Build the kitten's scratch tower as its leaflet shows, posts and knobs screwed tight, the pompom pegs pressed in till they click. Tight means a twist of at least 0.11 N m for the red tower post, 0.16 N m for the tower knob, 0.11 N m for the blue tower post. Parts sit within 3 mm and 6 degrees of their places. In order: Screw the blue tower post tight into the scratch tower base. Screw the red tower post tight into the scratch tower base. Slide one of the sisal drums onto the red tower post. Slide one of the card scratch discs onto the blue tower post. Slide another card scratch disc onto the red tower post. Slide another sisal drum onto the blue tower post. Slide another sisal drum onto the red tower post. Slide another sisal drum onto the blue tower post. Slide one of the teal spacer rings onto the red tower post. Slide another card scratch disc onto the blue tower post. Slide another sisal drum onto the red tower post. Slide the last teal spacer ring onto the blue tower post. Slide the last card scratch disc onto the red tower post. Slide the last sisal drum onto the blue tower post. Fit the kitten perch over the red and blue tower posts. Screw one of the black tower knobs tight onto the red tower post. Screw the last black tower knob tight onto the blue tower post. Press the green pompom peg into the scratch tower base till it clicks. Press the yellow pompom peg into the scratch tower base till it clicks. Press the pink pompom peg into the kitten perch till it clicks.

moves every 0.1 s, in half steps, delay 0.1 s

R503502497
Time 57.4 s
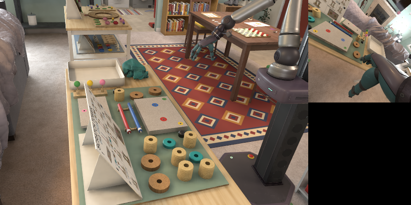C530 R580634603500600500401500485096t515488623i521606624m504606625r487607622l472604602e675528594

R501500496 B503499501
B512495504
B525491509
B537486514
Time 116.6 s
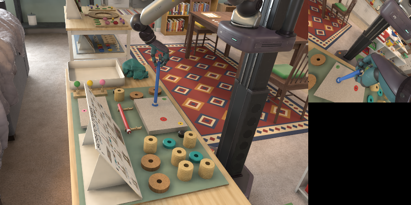C530 R514626552500600500597500525011t515533624i523560625m506559625r490540564l479539558e549517515

Ri499494499r500500497l500500497
Rt501511497r500500497
Rt501512497r500500497l500500498
Rt501513496r500501497l500501498
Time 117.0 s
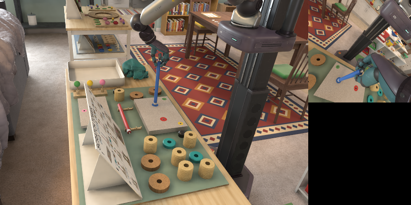C530 R514626552500600500597500525010t515533624i523559625m506558625r490540560l479539554e549517515

hold
Rr500501498l500501498
hold
R501500502500508500500
R501500502499548502500r499501499l500501499
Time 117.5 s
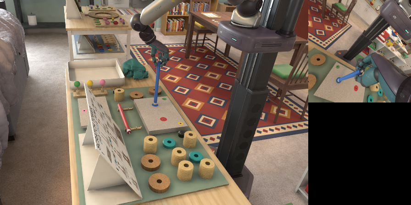C530 R514626552500600500597500525010t515533624i523559625m506558625r490541557l479540552e549517515

R501500502499594502500
R501500504498628501500
R501500504498640499500r500502499l500501500
R501500502498644499500
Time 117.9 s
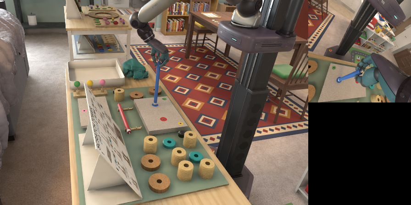C530 R514626552499600501599501483010t515533624i523559625m506558625r490542556l478541551e544517521

R503500503498644499500
R503500503498646501500
R501500502499646502500
R501498502500646500500
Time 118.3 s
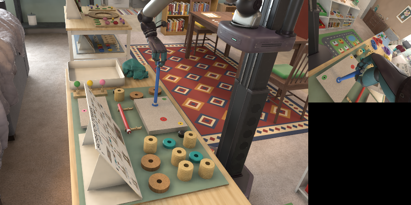C530 R514626552500600500552500415010t514533624i523559625m506558625r490543556l478542551e541513531

R501500502500644500500
R504500501500644500500e530454498
R504500501499644502500
R502498501499644502500e547460465
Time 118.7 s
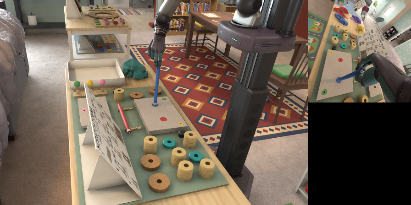C530 R514626552500600500469500405010t515533624i523559625m506558625r490543556l478542551e544504534

R501498502501644502500
R501498502502644501500e570474425
R503500503502644501500
R503500503502644501500e596502389
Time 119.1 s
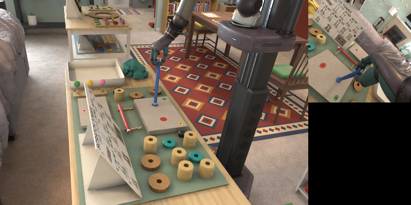C530 R514626552500600500408500461010t515533624i523559625m506557625r490543556l478542551e553498527

R501500502502644501500
R501500502502644501500
R502500501499644502500
R502500499499644502500e592600382
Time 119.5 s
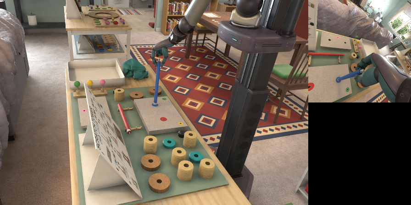C530 R514626552501600500410501544010t515533624i523559625m506557625r490543556l478542551e569499508

R501500498500644500500i499494498m500497499
R498500499502642501500
R498500499502642499500
R498500499502642499500
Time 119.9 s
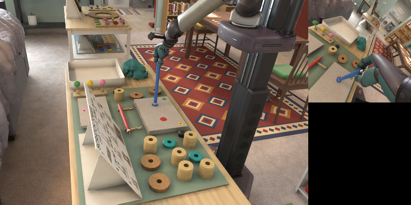C530 R514626552500600499475501597010t515533624i524559625m506557625r490543556l478542551e580516492

R499500502501644498500
R499500504501644498500
R499500504499644498500
R499500504499642498500
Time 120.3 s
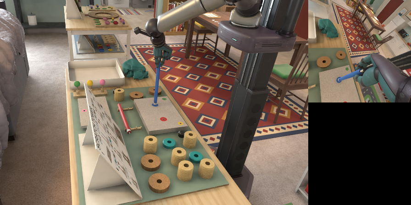C530 R514626552499600500557501582010t514533624i524559625m506557625r490543556l478542551e568527494

R499500504499636498500
R499500504499596498500
Rt503510497i499496498m500496498
R501498502500516500500t503503499i500499499m500498499
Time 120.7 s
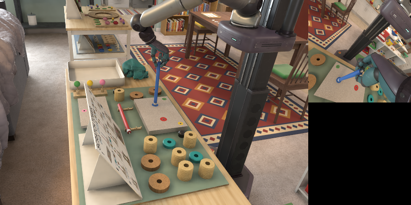C530 R514626552500600500598500518010t512534624i524558625m506558626r490543556l478542551e552529506

Rt502498500i500501500m500501500
Rt502496500i500503500m500503500
R501500504500492500500t501495500i500505500m500505500
R501500504498458499500t501493500i500507500m500509500r500498504l501498503e523506475
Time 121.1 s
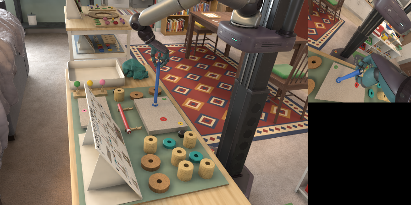C530 R514626551500600500599500511014t513531624i524560625m507559625r490543556l478542551e551529507

R501500504498416501500t501496501m500507500l500499503
R501498502499386502500r500498507l500499504
R502498501500376500500r500500504l500499502
R502498501502374501500r500500504l501498504
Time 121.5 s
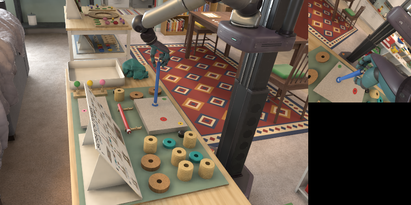C530 R514627552500600499588501547027t514526624i524567625m507567625r490541560l478541554e557528501

R501498502502372501500r500500502
R501498502502372501500r500500502l501499503
R501498502502372501500r500500502
R501498502502372501500l500500502
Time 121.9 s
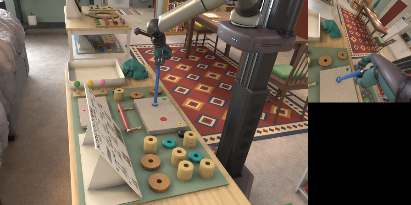C530 R514626552500600499532501595027t515526625i524567625m507568625r490541564l479539558e572524493

R501498502501372502500r500499501
R501498502499372502500
R501498502500372500500
R501498504500372500500
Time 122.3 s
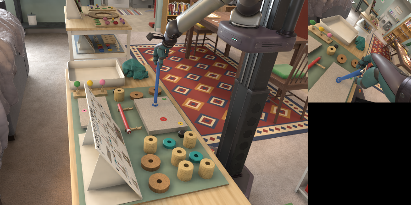C530 R514626552501600500459501591027t515526625i524567625m507568625r490540566l478539560e580513493

R501498502499380502500
R502498499499414504500
hold
hold
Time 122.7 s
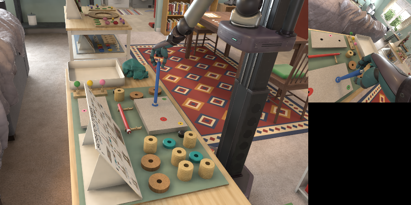C530 R514626552501600501410500544027t515526625i524567625m507568625r490540566l478539560e569499508

hold
hold
R501498504498500499500
Re494492513
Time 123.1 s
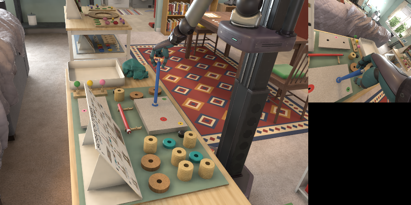C530 R514626552500600500408500538027t515526625i524567625m507568625r490540566l478539560e568499510

Re490488522
R501500502500500500500e486484527
R501500502502498501500t500499500i500502500m500502500e485484527
R502500501512492501500e504502493
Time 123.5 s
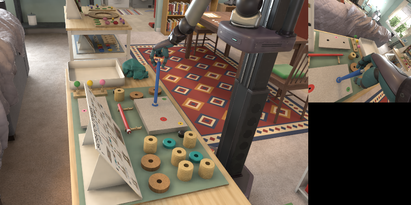C530 R514626552500600500408500538027t515526625i524567625m507568625r490540566l478539560e566497513

R502500499525484500500
R503500495541472501500
R505500491553464502500
R503500488561458504500
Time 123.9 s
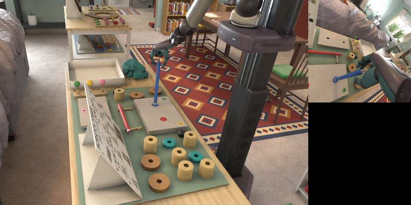C530 R514627552500599512405496530030t514525625i524569625m507570625r490540566l478539560e570500507

R503502490565458505500
R503502490565456505500
R504502493565456503500
R505502495565456503500
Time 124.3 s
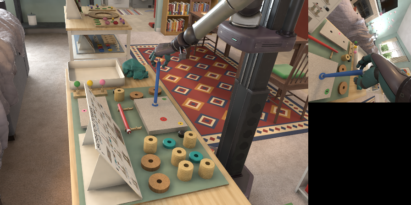C530 R514627551490588546401488502030t514525625i524569625m507570625r490540566l478539560e592522485

R505504495565458503500
R505506495563458504500
R505506495561458504500
R506506500553464504500
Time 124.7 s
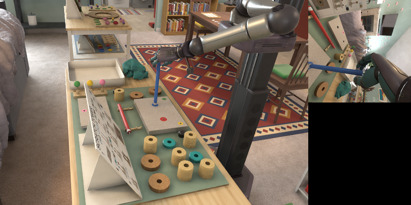C530 R514626551474565572404492473030t514525625i524569625m507570625r490540566l478539560e617551479

R504504501541472503500
R503502503524484502500
R501502502
hold
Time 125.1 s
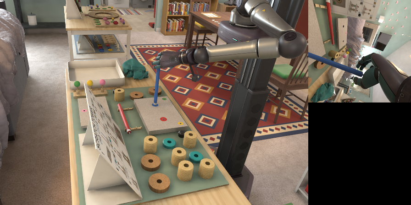C530 R515626551459544580411500454030t514525625i524569625m507570625r490540566l478539560e632571484

hold
hold
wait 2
Rt501506500i500496500m500495500
hold
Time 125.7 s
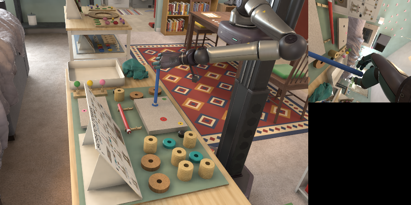C530 R515627551458542580411500454029t514525625i524569625m507570625r490540566l478539560e633572485

Rt500506500i500496500m500495500
Rt500505500i500496500m500495500
Rt500505500i500496500m500495500
R500498500t500500499i500496500m500495500
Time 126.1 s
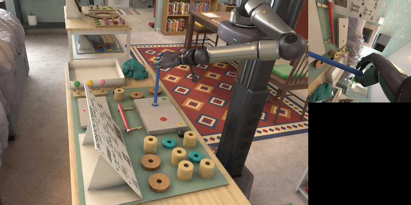C530 R515627551458542580411500454017t515532625i524564625m507563625r490540566l478539560e633572485

Rt500499499i500496500m500499499
Ri500495500m500500499
R499500502500506500500i499495500
R498500501500522500500t501513497i498495498m499493498r500500499l501500499
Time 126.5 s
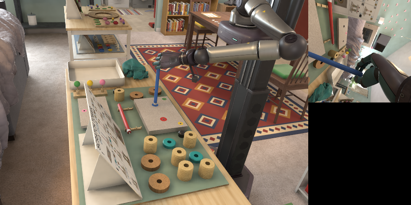C530 R514627550458542580411500454016t515530624i524560626m507561625r490540566l478539560e633572485

R496500501500536500500t503527490i497489495m499487494r500500497l501500497
R494500500500546500500t505537482i497483492m499482491
R494498500500548500500t505535483r500500497l501500497e456482486
R494498500500548500500t505535483m498483492r500500497l501501497
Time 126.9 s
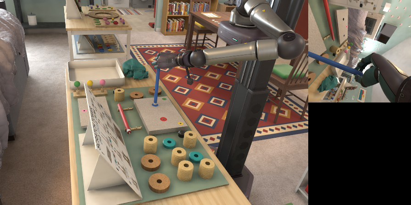C530 R514627550475542587404500473011t515533624i524558625m508559624r490540563l479539557e630571484

R493500502500548500500e441488488
R493500502500550500500i497485494r500500497l500500498
R493498504500550500500r500501497l500500498
R493498504500550500500e428502497
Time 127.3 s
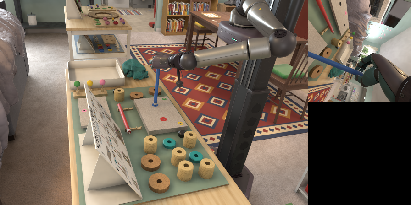C530 R514627550501543591400500501011t514532624i524557624m505559624r490540560l479539554e621569482

R495498505500550500500
R495498505500550500500t507536482r500501498l500501499
R495498505501550498500
R494498507501548498500
